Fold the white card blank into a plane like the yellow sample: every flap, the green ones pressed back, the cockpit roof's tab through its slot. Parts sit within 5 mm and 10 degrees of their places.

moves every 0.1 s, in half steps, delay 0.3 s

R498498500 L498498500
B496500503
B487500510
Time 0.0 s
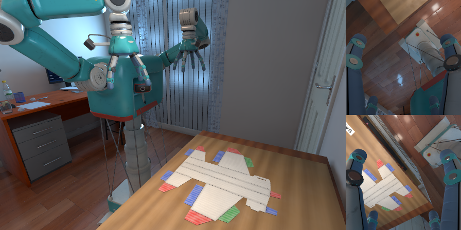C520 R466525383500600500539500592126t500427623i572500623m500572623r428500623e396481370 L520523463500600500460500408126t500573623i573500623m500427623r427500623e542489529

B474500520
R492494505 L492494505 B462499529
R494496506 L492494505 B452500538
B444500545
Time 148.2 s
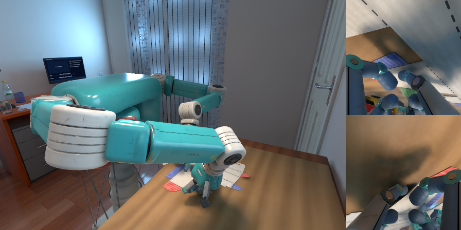C520 R517603357476588540455453576007t500499624i519500591m500519591r481500591e465535312 L511603380489584447549551571005t500499623i519500591m500481591r481500591e555558469

R486498523e498492502 Lt500527509
R489504521
R489512521t500503498
R491514515t500502498
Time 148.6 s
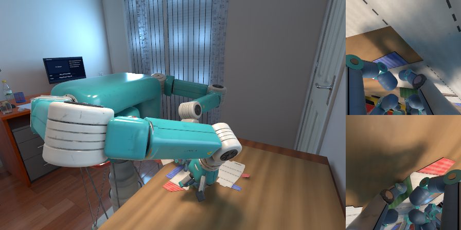C520 R515601361476588540455453576010t500496625i519500591m500519591r481500591e464532312 L511603380489584447549551571005t500500623i519500591m500481591r481500591e555558469

R495510508t500502499
hold
Rt500498501
Lt500526509
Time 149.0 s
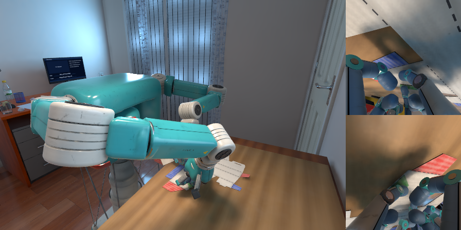C520 R513603364476588540455453576004t500502622i519500591m500519591r481500591e464533312 L511603380489584447549551571005t500500622i519500591m500481591r481500591e555558469

R500500500498500500500t500496502
R502500496492500495500
R505500492486500493500t500495503
R505500488487500491500
R507502488488500493500t500494504
R507502486490500495500t500492504
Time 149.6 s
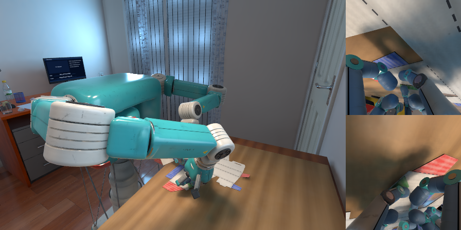C520 R513603364477590537454457578003t500503621i519500591m500519591r481500591e465531312 L511603380489584447549551571005t500500622i519500591m500481591r481500591e555558469

R507502488492500497500t500491505
R505504490496500498500
Rt500490506
R500510496t500488506 Lt500525509
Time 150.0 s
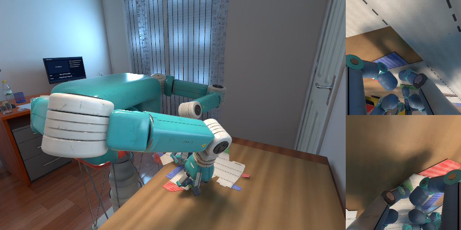C520 R515603362481594530452465580002t500504621i519500591m500519591r481500591e464529313 L511603380489584447549551571005t500500622i519500591m500481591r481500591e555558469

R500514496
R502520494t500487507
R500524496t500486508
hold
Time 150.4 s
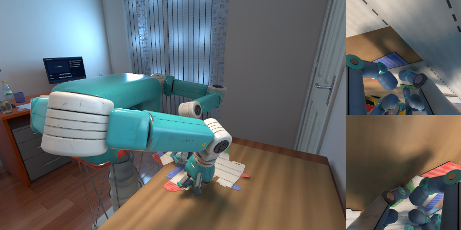C520 R515604361482594529452466581000t500506619i519500591m500519591r481500591e464530312 L511603380489584447549551571005t500500622i519500591m500481591r481500591e555558469

R498518500t500481511
Rt500479512
Rt500477513
Rt500475513
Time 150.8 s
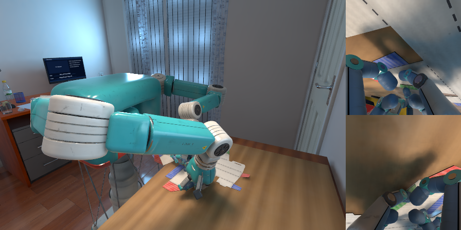C520 R516605360482594530452466581000t500510616i519500591m500519591r481500591e465531312 L511603380489584447549551571005t500500622i519500591m500481591r481500591e555558469

Rt500474514 Lt500524510
Rt500472514
Rt500470514 Lt500525509
Rt500469514 L502518502
Rt500467515
Lt500527509
Rt500466515
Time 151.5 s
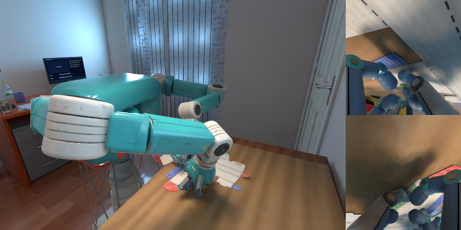C520 R515605360482594530452465580000t500509617i519500591m500519591r481500591e464531312 L512603380489584447549551571004t500498623i519500591m500481591r481500591e555558469

Rt500464515
Rt500461515
Rt500459514
Rt500458514
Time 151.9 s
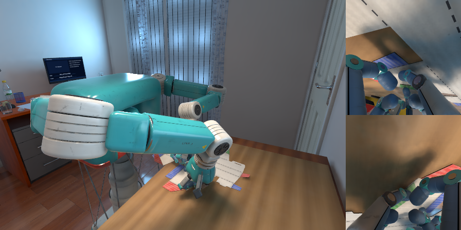C520 R515604361482594530452465580000t500508618i519500591m500519591r481500591e464530312 L511603380489584447549551571005t500499623i519500591m500481591r481500591e555558469

R500522498t500458514
R498514498t500459514
R498506500
R500504498e502492504
R502506494t500462511
R505510490t500462510
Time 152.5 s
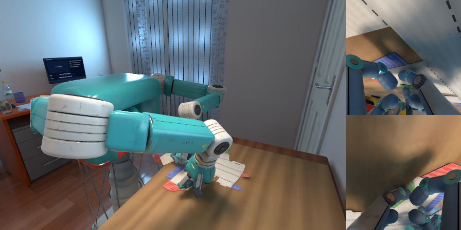C520 R515603361482594530452465580002t500504621i519500591m500519591r481500591e464530312 L511603380489584447549551571005t500499623i519500591m500481591r481500591e555558469

R505512488
R503514488t500466509
R503518490t500467508
R503522490t500466508
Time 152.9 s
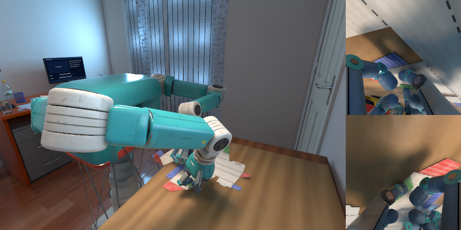C520 R515602361482594530452465580007t500499624i519500591m500519591r481500591e464528313 L511603380489584447549551571005t500499623i519500591m500481591r481500591e555558469

R503528488t500466508
R503532490t500467509
R501534490t500466510
R501532492t500466511
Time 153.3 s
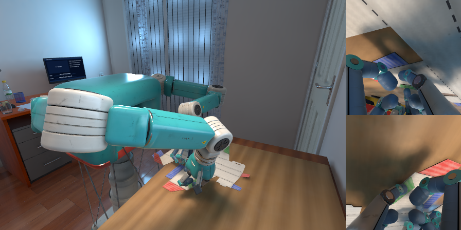C520 R515602361482594530452465580006t500500623i519500591m500519591r481500591e464529313 L511603380489584447549551571005t500499623i519500591m500481591r481500591e555558469

hold
Rt500464512
Rt500465512
hold
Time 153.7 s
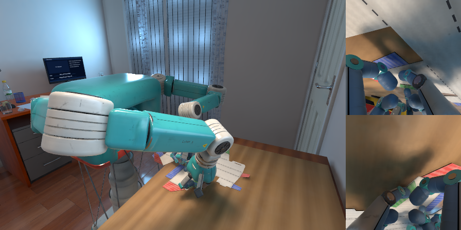C520 R516604360482594530452465580000t500506620i519500591m500519591r481500591e465530313 L511603380489584447549551571005t500499623i519500591m500481591r481500591e555558469

Rt500464513
Rt500463513
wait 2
Rt500462513
hold
Rt500462513
hold
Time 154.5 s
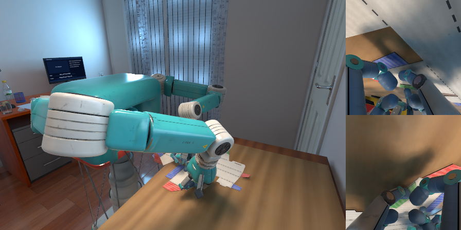C520 R516604360482594530452465580001t500505619i519500591m500519591r481500591e465530313 L511603380489584447549551571005t500499623i519500591m500481591r481500591e555558469

Rt500462513
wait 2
R496518498t500462513 L502514504
R496510500t500461513 L502510504
R494506504t500462513 L502506504
R492504505 L502504504
R494504504 L504502504t500523508
R496506500 L504500502
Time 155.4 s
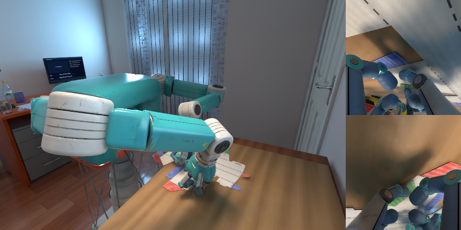C520 R515602361482594530452465580007t500499622i519500591m500519591r481500591e464529313 L511602380489584447549551571007t500501624i519500591m500481591r481500591e555558469

R500502496t500470507 L504496502
R501496492t500472506 L504490502
R503488490t500476505 L504486502
R501482490498502500500t500485502 L506484502502500500500
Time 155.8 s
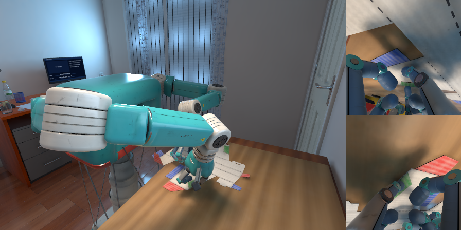C520 R515600362482594529452465580015t500491628i519500591m500519591r481500591e464528313 L511601380489585448549550571014t500508627i519500591m500481591r481500591e555557469

R493486489496514500500t500493501e488480495 L517492509506506504500
R485492489492528501500t500508499e482474493 L533500514507512511500t500498500
R477498486488534501500t500520496e477476488 L540508503507514513500t500494498
R473502482488536501500t500522494e471476486 L537512484509516513500t500493498
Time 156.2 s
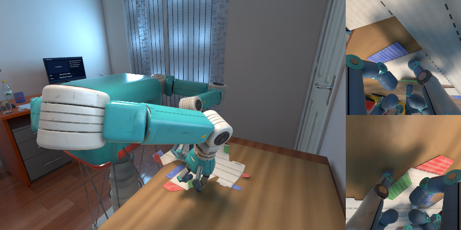C520 R514598360483594529455467583036t500470633i519500591m500519591r481500591e462525312 L513598381487586450549549572026t500521631i519500591m500481591r481500591e556554470

R469500478490536499500t500517494 L520510469509516513500t500494498
R467500480490534499500t500510496 L500506464507514513500t500495498
R465500480488534501500t500507496 L494502476504510506500t500495498
R463500479488536501500t500505497 L495500490502504502500t500494497
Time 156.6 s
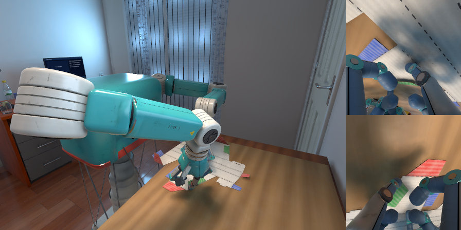C520 R509598356490596524479474594014t500493627i519500591m500519591r481500591e456520309 L520600379474587458553550569016t500511628i519500591m500481591r481500591e556556470

R461500481490536501500 Lt500494497
R459502481490534501500e470474494 Lt500494497
R459504483490534501500
R461504489488534501500
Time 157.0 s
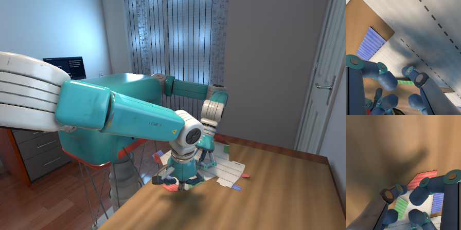C520 R502598352495598518505482598006t500500623i519500591m500519591r481500591e449515306 L520601376469587461554550568010t500504625i519500591m500481591r481500591e554557466

R462506501488536501500
R467506514490536501500
R478504525490534501500
R490504529488534501500e530476530
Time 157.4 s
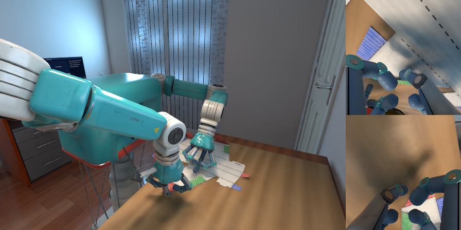C520 R494600349498599510530491595006t500500623i519500591m500519591r481500591e444510306 L520601376469587461554550568006t500500623i519500591m500481591r481500591e554557466

R498504530488536501500e538476537
R502502526490534499500e534482534 L500500502
R501506516494522500500 L500506500
R499510508 L498514500
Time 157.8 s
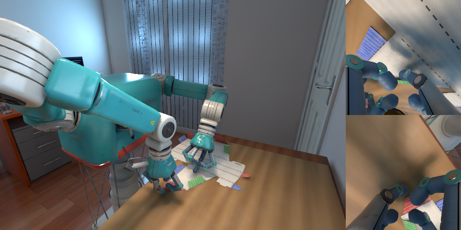C520 R491601354499600502554499584006t500500623i519500591m500519591r481500591e449505312 L520601376469587461554550568006t500500623i519500591m500481591r481500591e554557466

R498512502 L498518500
R498508500 L498516502
R500508500 L500512502
Rt500499501
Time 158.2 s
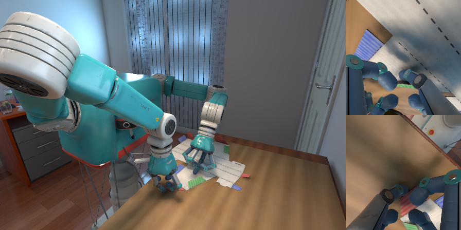C520 R491603356500600499562501579005t500501623i519500591m500519591r481500591e453504314 L520603376469587461554550568004t500498622i519500591m500481591r481500591e554558466

Lt500506504
Rt500498502
Rt500497502 Lt500508505
R502506504 Lt500509505
R504504506 Lt500510506
R509504515t500497502 Lt500511506
R513506519502500498500 Lt500512507
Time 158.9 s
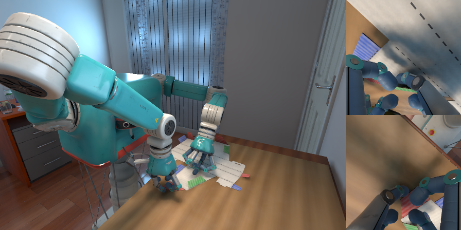C520 R491603356500600499562501579005t500501622i519500591m500519591r481500591e453505314 L520604376469586460554550568000t500495620i519500591m500481591r481500591e554559467

R509508515515500491500 L498506500t500513507
R504510506525498482500 Lt500514507
R498510500532498476500t500505498
R498510500530500478500t500506498e447526454 Lt500515507
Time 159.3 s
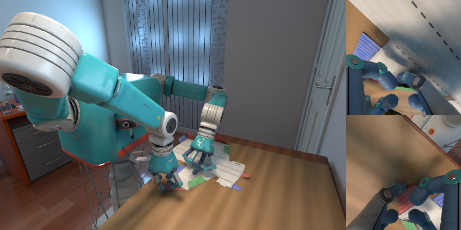C520 R492602358501600500562500579013t500493627i519500591m500519591r481500591e452505314 L520604376469586460554550568002t500496621i519500591m500481591r481500591e554559467

R500508500519500485500t500506497e468518474 Lt500515507
Rt500505497e489508489 Lt500516508
Rt500504498 Lt500516508
Rt500504498 Lt500517508
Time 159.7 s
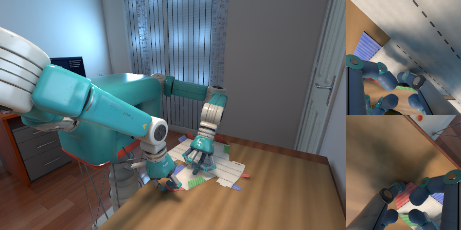C520 R492602358515597519560476576008t500498625i519500591m500519591r481500591e442509306 L520604376469586460554551568003t500497621i519500591m500481591r481500591e554559467

R502500500504500498500
R500498498513500491500 Lt500517508
R500496496521500483500 Lt500518508
R500488498521500481500
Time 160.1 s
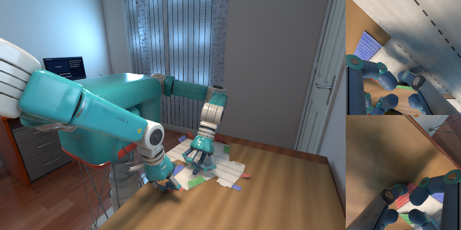C520 R492603358516596521559474576006t500500624i519500591m500519591r481500591e441509305 L520603376469586460554551567003t500498622i519500591m500481591r481500591e554558467

R502480500519500483500t500504497 Lt500518507
R506478506
R507480511 Lt500518507
R511482513 Lt500519508
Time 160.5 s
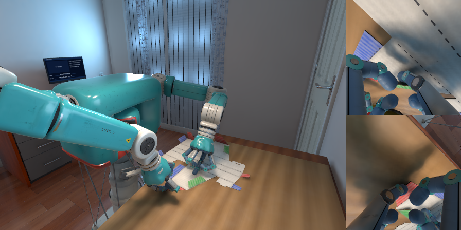C520 R492601358526591533556458571007t500499624i519500591m500519591r481500591e431513299 L520603376469586460554551567003t500497622i519500591m500481591r481500591e554558467

R511486513 Lt500519508
R507494509 Lt500520508
hold
R489504487494498506500t500498501e500492504
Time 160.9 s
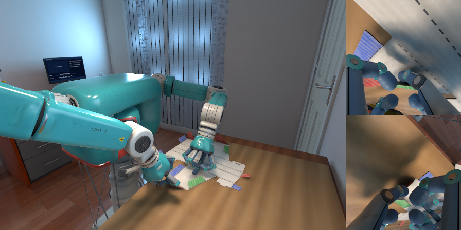C520 R493597360528589536555454570003t500503621i519500591m500519591r481500591e431512300 L519603376469586460554551567004t500498622i519500591m500481591r481500591e554558467

R478512472485498513500t500498502 Lt500520508
R480524475477500518500t500496503 Lt500521508
R489532485475500520500
R498520496483500513500
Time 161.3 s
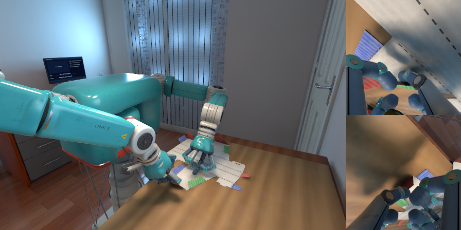C520 R492598358525591533556458572003t500504621i519500591m500519591r481500591e432511301 L519603376469586460554551567004t500499622i519500591m500481591r481500591e554558466

R500506500
Lt500521509
hold
Lt500520509
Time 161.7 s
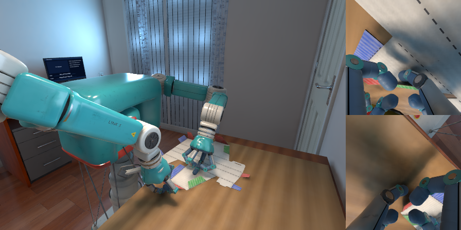C520 R490603355515597520559475576006t500501623i519500591m500519591r481500591e439510304 L519603376469586460554551567005t500499622i519500591m500481591r481500591e554558466

Rt500499500 Lt500521509
R504500504494500504500
R509500515485500511500 Lt500522508
R515496519 Lt500521508
R513488515504500498500t500499501
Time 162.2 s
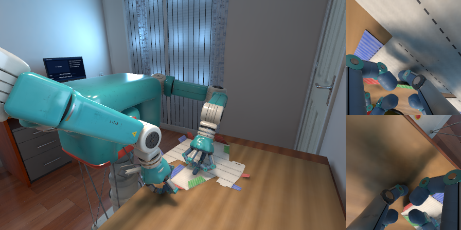C520 R490603355515597520559475576006t500501623i519500591m500519591r481500591e440509304 L519603376469586460554551567004t500499623i519500591m500481591r481500591e554558467

R507484511517500487500 Lt500522508
R505486508523500482500 Lt500522508
R507486511525500480500e460516475
R511482513525500480500 Lt500523508
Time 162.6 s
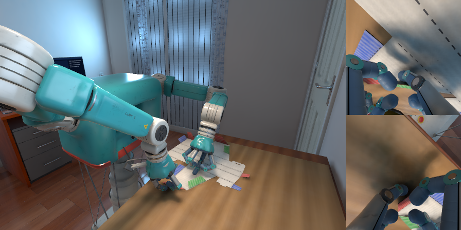C520 R492602358513598517560478577007t500500623i519500591m500519591r481500591e442509306 L519603376469586460554551567004t500498623i519500591m500481591r481500591e554558467

R517482521519500483500 Lt500524508
R522490530t500501499 Lt500523508
R526500534
R524508530t500501499
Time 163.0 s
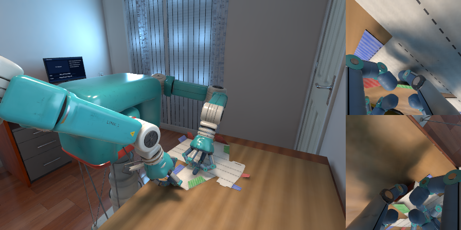C520 R495599361527590534555457571007t500499624i519500591m500519591r481500591e435512301 L519603376469586460554551567005t500499623i519500591m500481591r481500591e554558467

R518516523t500501500
R515522517
R509520513t500501500 Lt500521508
L502512504
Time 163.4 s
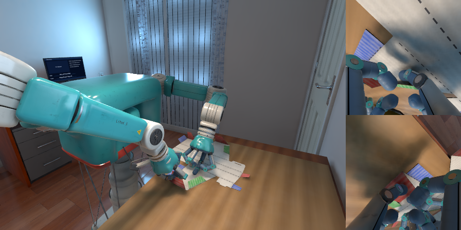C520 R500599368528589536554454570006t500500623i519500591m500519591r481500591e444512305 L519603375469586460554551567006t500500622i519500591m500481591r481500591e554558466

hold
Rt500497501 L502510504
Rt500497502
R500500500t500496502 L502510504
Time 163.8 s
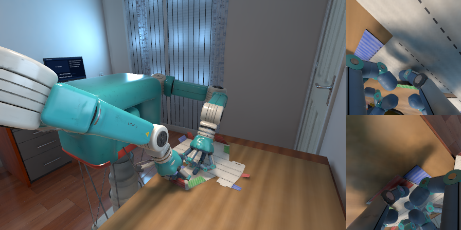C520 R501603370528589536554454570003t500503622i519500591m500519591r481500591e447514305 L519603375469586460554551567006t500500623i519500591m500481591r481500591e554558466

L502508504t500520508
Rt500495503
L502508504t500519508
Rt500494503 L502506504
Rt500494504 Lt500518508
Rt500493504
L502506504
Rt500492504 L502506504t500518506
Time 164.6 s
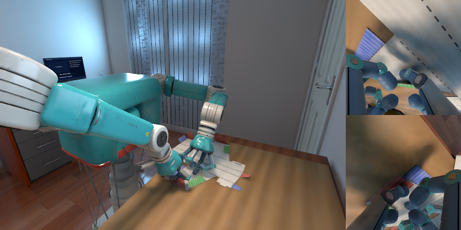C520 R501602370529589537554454570004t500502622i519500591m500519591r481500591e447514305 L519602375469586460554551567007t500502624i519500591m500481591r481500591e554558466

hold
L502506504
Rt500491504 L502504504
Lt500518506
Lt500517505
